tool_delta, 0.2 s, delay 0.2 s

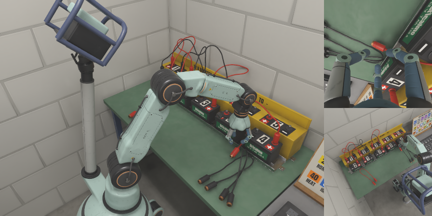R 300 836 835, -1 100 0, 84 1 54, 44, tips 0 -30 147, 26 15 146, -26 15 147. Base. Camera 949, -3 61 80, 100 5 0

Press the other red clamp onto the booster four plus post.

R499501520508500489505t500497500i502501500m498502500 B500500500
